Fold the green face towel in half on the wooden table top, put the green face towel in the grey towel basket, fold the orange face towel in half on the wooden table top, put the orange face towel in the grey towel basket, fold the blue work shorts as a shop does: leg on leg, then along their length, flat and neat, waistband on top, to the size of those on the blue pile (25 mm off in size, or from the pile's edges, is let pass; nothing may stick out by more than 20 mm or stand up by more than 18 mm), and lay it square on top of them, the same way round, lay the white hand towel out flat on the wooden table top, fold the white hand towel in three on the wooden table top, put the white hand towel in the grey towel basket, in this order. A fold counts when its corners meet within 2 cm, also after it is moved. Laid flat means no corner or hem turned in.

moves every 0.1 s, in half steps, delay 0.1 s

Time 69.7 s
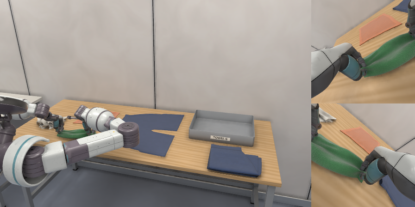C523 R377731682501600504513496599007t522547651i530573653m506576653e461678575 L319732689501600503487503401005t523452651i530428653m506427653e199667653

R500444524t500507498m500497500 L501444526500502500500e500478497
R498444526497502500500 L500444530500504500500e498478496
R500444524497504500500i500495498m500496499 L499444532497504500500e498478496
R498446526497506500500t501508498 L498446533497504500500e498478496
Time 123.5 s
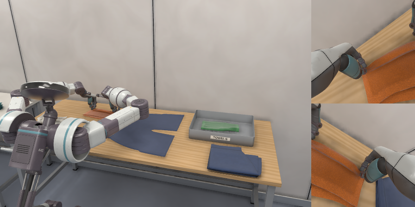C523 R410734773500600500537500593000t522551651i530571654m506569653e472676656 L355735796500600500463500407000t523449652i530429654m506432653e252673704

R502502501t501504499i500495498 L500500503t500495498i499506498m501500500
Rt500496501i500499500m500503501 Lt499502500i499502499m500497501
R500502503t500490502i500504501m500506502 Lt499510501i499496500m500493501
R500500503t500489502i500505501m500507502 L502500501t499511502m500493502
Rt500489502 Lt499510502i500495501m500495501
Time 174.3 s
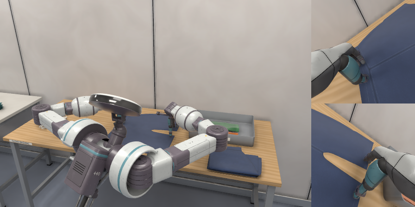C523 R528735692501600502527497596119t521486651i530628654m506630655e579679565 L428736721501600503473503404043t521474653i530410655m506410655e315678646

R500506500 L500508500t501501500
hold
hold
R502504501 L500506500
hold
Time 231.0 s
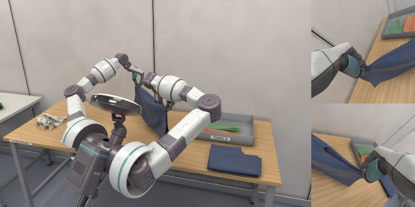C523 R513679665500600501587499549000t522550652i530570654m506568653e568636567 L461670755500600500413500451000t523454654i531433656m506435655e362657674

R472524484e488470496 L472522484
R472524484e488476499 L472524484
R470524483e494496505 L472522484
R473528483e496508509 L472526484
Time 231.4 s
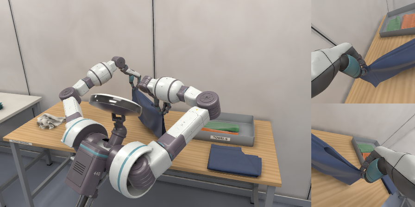C523 R507683662501600500587499549000t522550652i530569654m506568653e566632567 L456675753500600500413500452000t523454654i531433656m506435655e354661672

R473526486e495508511 L473526486
R473526486e495508511 L472526487
R473524486e495508511 L473524486
R475526484e495508511 L473526486
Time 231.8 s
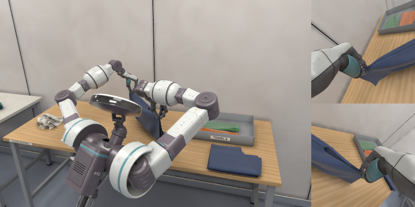C523 R501690658500600500587499549000t522550652i530569654m506568653e565634569 L450681749500600500413500451000t523454654i531433656m506435655e347664669

R475526484 L473526486
R475526484 L473526486
R473526486 L473526486
R473526486 L473526486
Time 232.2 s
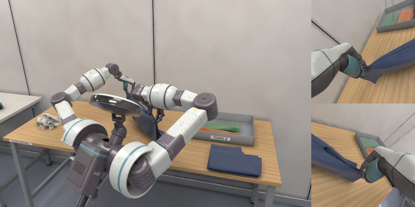C523 R496695655500600500587499549000t522550652i530569654m506568653e563635572 L444687746500600500413500452000t523454654i531433656m506435655e340667666

R473528486 L473528486
R473528486e491506513 L473528486
R473528486e484484508 L473528486
R475526484e478466503 L475526487
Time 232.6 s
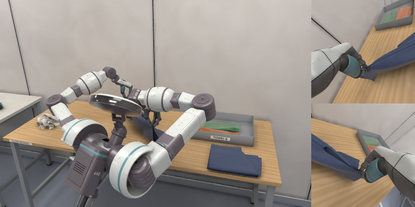C523 R490701652500600500587500549000t522550652i530569654m506568653e562638574 L439693743500600500413500452000t523454654i531433656m506435655e334669662

R476526485e481476506 L473526486
R476528485 L475528487
R477526488 L478526489
R481522489 L483524490
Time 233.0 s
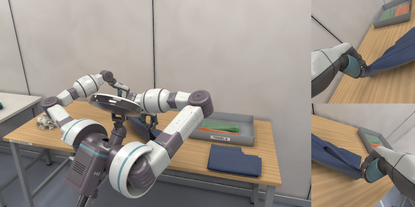C523 R485707649500600500587499549000t522550652i530570654m506568653e558634576 L434698740500600500413500452000t523454654i531433656m506435655e328671658

R486516492 L484516491
R490512493 L488510493
hold
hold
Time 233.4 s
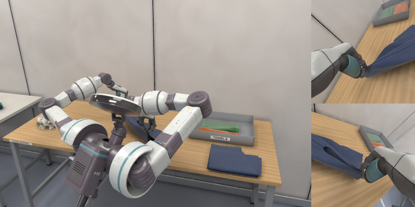C523 R482710648500600500587500549000t522550652i530570654m506568653e557636578 L431702739500600500413500452000t523454654i531433656m506435655e325673655

hold
R500500500 L500500500
hold
hold
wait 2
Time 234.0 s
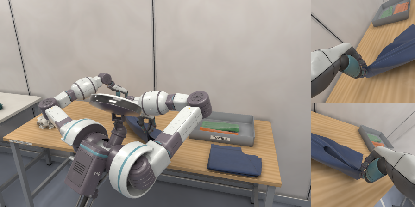C523 R482710648500600500587500549000t522550652i530570654m506568653e556636578 L431702739500600500412500452000t523454654i531433656m506435655e325673655

R495500496 L492500497
R488502493 L486502492
R479506487 L477506488
R475508487 L473508486
R475508487 L472510484
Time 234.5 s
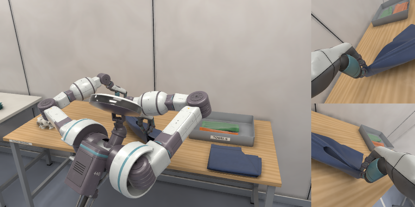C523 R480711646500600500587500549000t522550652i530570654m506568653e555636580 L428703737500600500413500452000t523454654i531433656m506435655e323673653

R475510487e483498513 L472510484
R476512485e483500513 L473512486
R478512486e487500511 L473514486
R481514489 L475518487
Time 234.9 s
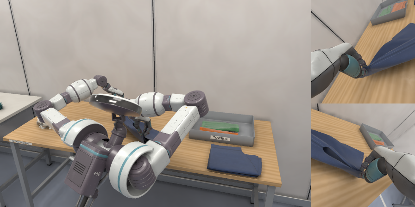C523 R475713644500600500587500549000t522550652i530570654m506568653e552636582 L423705734500600500412500452000t523454654i531433656m506435655e318675649

R481516489 L477518488
R481520489 L477522488
R480520490 L477522488
R483520490 L477524488
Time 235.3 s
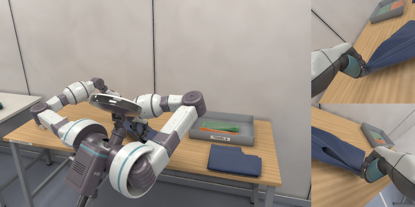C523 R471717641500600500587500549000t522550652i530570654m506568653e550638585 L418709731500600500412500452000t523454654i531433656m506435655e314676644

R484520491 L478526489
R484520491 L479528487
R486520492 L478526489
R489520492 L480526490
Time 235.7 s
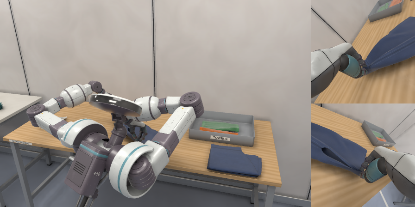C523 R467721639500600500587500549000t522550652i530570654m506568653e547640588 L413715729500600500412500452000t523454654i531433656m506435655e310678640

R489520492 L480526490
R489518495 L481526489
R491518496 L479524487e485498479
R491516496e497516508 L478526489e484498481
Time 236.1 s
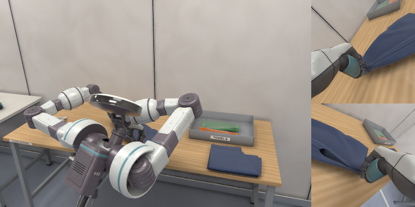C523 R465725638500600500587500549000t522550652i530570654m506568653e545643590 L409720726500600500412500452000t523454654i531433656m506435655e307679636

R492516494e500530510 L480526490502498501500e487498481
R492520494e501544513 L483530490
R494516498e502536511 L484524491500500500500
R494518495 L483530490
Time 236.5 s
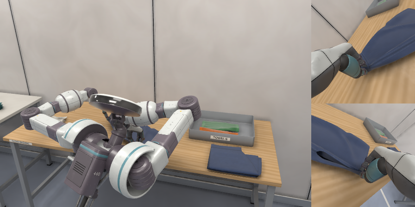C523 R463729637500600500587500549000t522550652i530570654m506568653e545648592 L405726724500600500413500451000t523454654i531433656m506435655e303679632

R494516495 L485530494
R495516496 L488528493
R497516498 L491524496
R498512499 L492518497
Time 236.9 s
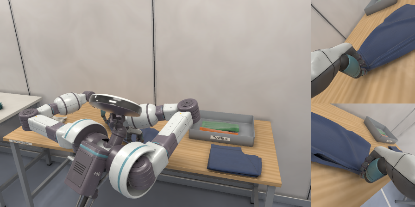C523 R462732636500600500587500549000t522550652i530569654m506568653e544652593 L402732722500600500413500451000t523454654i531433656m506435655e302680629

R498508499 L497514498e497510498
Le497510500
L500502500
hold
